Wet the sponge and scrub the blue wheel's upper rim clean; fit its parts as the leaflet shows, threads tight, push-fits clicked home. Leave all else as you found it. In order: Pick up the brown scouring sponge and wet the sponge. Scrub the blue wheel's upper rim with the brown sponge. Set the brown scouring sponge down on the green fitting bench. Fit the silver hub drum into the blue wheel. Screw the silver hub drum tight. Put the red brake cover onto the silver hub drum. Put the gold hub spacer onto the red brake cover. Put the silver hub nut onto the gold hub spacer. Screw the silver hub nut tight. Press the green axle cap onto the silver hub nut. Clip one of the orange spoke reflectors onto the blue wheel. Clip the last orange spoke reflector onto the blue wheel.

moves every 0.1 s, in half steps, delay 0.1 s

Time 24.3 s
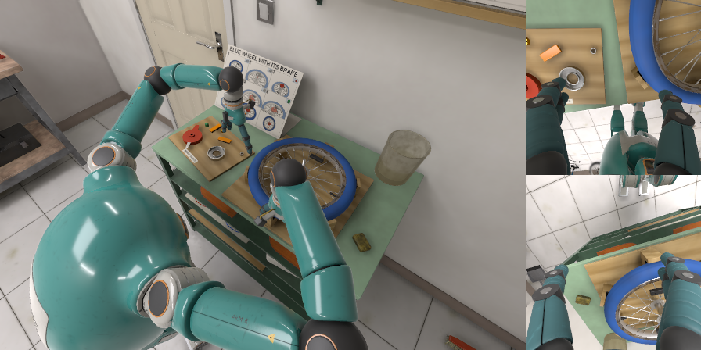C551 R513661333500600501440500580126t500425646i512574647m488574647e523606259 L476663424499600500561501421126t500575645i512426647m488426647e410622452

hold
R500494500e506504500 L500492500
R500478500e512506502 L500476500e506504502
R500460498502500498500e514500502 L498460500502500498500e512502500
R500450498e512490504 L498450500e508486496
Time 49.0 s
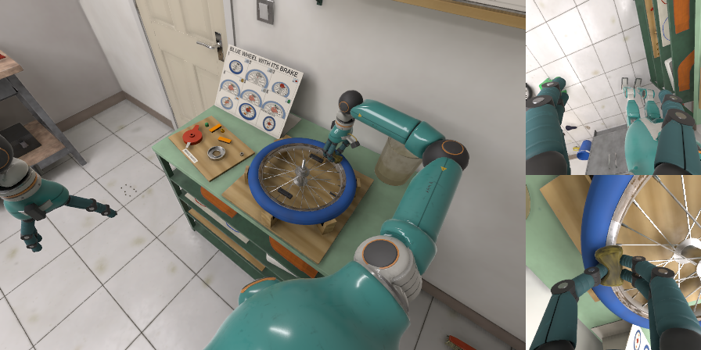C551 R565678420500600500418500443014t500485645i512515647m488516647e608618359 L396627316500600500588500547126t500575645i512426647m488426647e380598249

R465500545500456500500t500503499i500496499
R461502541500456500500t500502499m500497499
R457502537502456500500i500497499
R455502533502456500500m500498499
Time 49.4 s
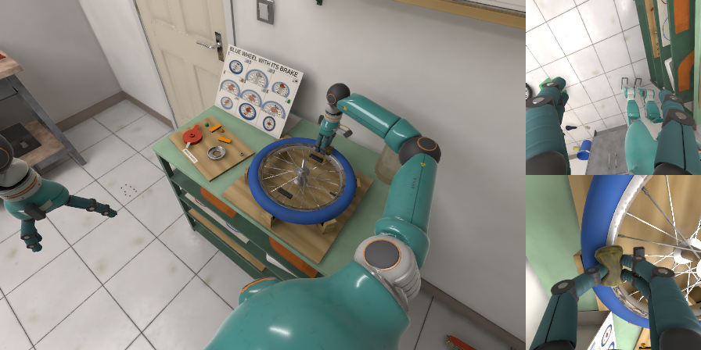C551 R557677429500600500441500419015t500484645i512516647m488516647e597622366 L396627316500600500588500547126t500575645i512426647m488426647e380598249

R453502531500456500500m500497499
R449502524500456500500t500504499i500495498m500496499
R447502520502456500500t500505499i500494498m500494498
R445500516502456500500t500506498i500493498
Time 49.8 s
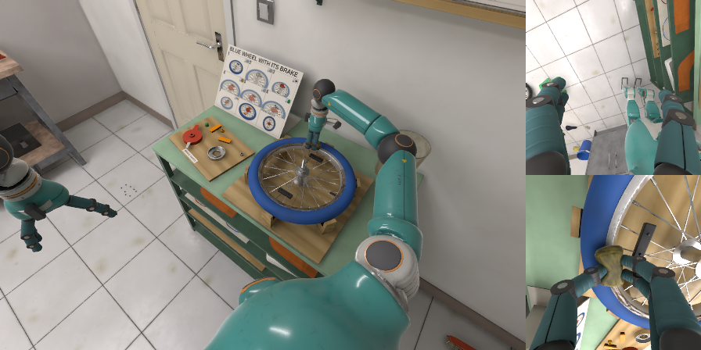C551 R546678434500600500472500404015t500484645i512516647m488517647e585625371 L396627316500600500588500547126t500575645i512426647m488426647e380598249

R446500512500458500500i500494498
R446502506500458500500t500505499
R444502502500456500500t500504499i500495499m500496499
R444500498500456500500i500496499
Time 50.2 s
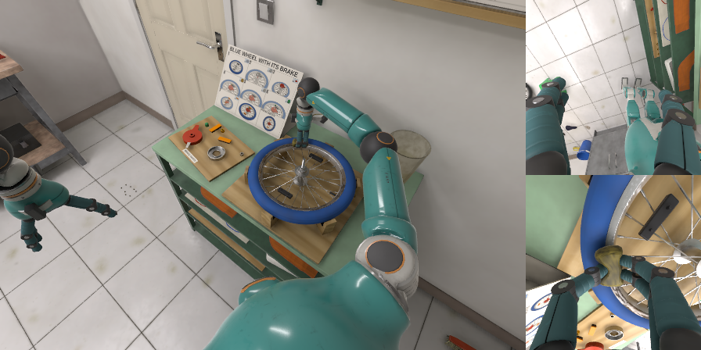C551 R533678436500600500505500400014t500484646i512515647m488516647e575625374 L396627316500600500588500547126t500575645i512426647m488426647e380598249

R444500492500456500500t500503499m500497499
R446502488502456502500t500502499i500496499
R448502484502458502500i500497499m500497499
R449502478500458500500
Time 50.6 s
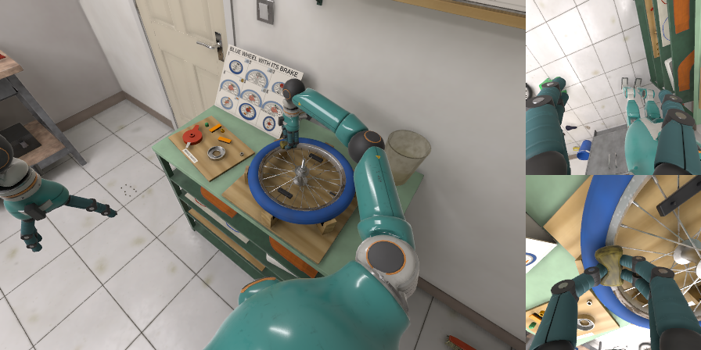C551 R522677433500600500537501407015t500484646i512515647m488516647e568626375 L396627316500600500588500547126t500575645i512426647m488426647e380598249

R451502474500456500500
R453502471500456500500i500496498
R455500467500458500500t500504499i500495498m500496499
R459500463498458500500
